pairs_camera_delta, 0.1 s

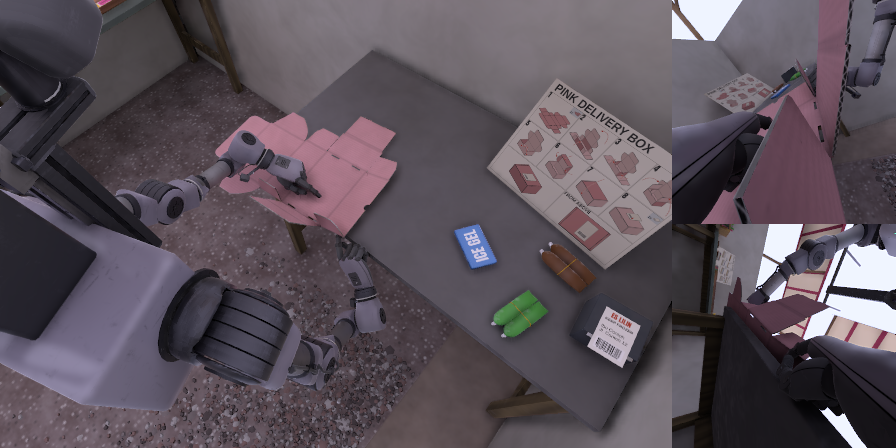R 62 50 1136, 25 -85 47, -73 -48 -48, 0, tips 33 78 94, 26 108 122, 5 40 64, -11 37 59, -27 36 54. L -110 -100 1222, 37 55 75, -88 -6 47, 0, tips 33 -78 94, 27 -117 118, 5 -40 64, -11 -37 59, -27 -36 54. Base. Camera 1810, -6 -47 -88

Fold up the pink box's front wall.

R: position x=-10 y=-18 z=-6 rotation rx=-0.3 ry=-7.8 rz=+0.2 thumb thumb_x=+0 thumb_y=+0 thumb_z=+0 index index_x=+0 index_y=+3 index_z=-1 middle middle_x=+0 middle_y=+1 middle_z=+0 ring ring_x=+0 ring_y=+0 ring_z=+0 little little_x=+0 little_y=+0 little_z=+0 | L: position x=-2 y=+5 z=+5 rotation rx=+0.5 ry=-1.1 rz=+0.6 thumb thumb_x=+0 thumb_y=+1 thumb_z=+1 index index_x=-1 index_y=+11 index_z=+5 middle middle_x=+0 middle_y=+0 middle_z=+0 ring ring_x=+0 ring_y=+0 ring_z=+0 little little_x=+0 little_y=+0 little_z=+0 | base forward=+0 left=+0 turn_left=+0.0
